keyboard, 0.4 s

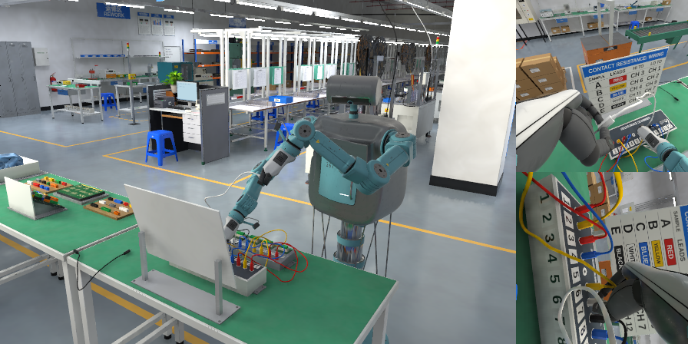R -160 744 1432, -57 82 0, -18 -12 -98, 0, tips 13 39 124, 16 58 126, 7 45 63. L 24 426 1315, -29 81 51, 52 -31 79, 1, tips 19 -35 106, 19 -56 107, 6 -45 62. Base. Camera 832, 0 28 96, 100 -1 0

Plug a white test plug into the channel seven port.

R> a1 r7 s3 L> x1
